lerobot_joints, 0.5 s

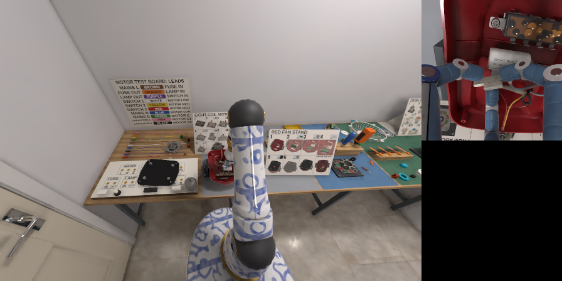R joints 8 38 -10 111 12 33 -83, 479 -120 886, 0 0 -100, 54 84 0, 22, tips 0 -19 132, 16 9 132, -16 10 133. Torso joints 585. Base. Head -15 45. Camera 19 130 1612, 68 -18 -71, -26 -97 0
{"j1.pos": 7.9, "j2.pos": 37.6, "j3.pos": -10.1, "j4.pos": 110.6, "j5.pos": 11.8, "j6.pos": 32.7, "j7.pos": -82.9, "grip.pos": 16, "thumb_x.pos": 0.0, "thumb_y.pos": -19.1, "thumb_z.pos": 132.5, "index_x.pos": 16.3, "index_y.pos": 9.3, "index_z.pos": 132.5, "middle_x.pos": -16.4, "middle_y.pos": 9.9, "middle_z.pos": 132.6, "t1.pos": 585.1, "forward.pos": 0.0, "left.pos": 0.0, "turn_left.pos": 0.0, "pan.pos": -15.1, "tilt.pos": 45.1}

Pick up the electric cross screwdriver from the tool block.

{"j1.pos": 7.3, "j2.pos": 34.1, "j3.pos": -10.9, "j4.pos": 110.7, "j5.pos": 10.6, "j6.pos": 36.1, "j7.pos": -82.0, "grip.pos": 15, "thumb_x.pos": 0.0, "thumb_y.pos": -19.0, "thumb_z.pos": 132.5, "index_x.pos": 16.9, "index_y.pos": 9.0, "index_z.pos": 132.0, "middle_x.pos": -16.0, "middle_y.pos": 9.8, "middle_z.pos": 132.4, "t1.pos": 585.2, "forward.pos": 0.0, "left.pos": 0.0, "turn_left.pos": 0.0, "pan.pos": -14.9, "tilt.pos": 45.0}
